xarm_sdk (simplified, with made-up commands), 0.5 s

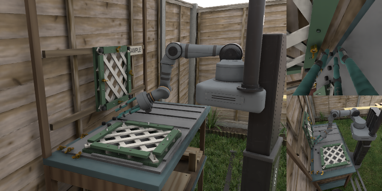R 677 67 52, 75 47 -46, 27 -86 -43, 36. Base. Camera -268 1095 476, 58 -78 -22, -80 -60 -1
arm.set_servo_cartesian([676.7, 67.4, 51.7, -137.0, -50.6, -18.1])
arm.set_gripper_position(241)
base.move(0.0, 0.0, 0.0)

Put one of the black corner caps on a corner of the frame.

arm.set_servo_cartesian([678.9, 62.0, 51.8, -131.1, -52.4, -15.5])
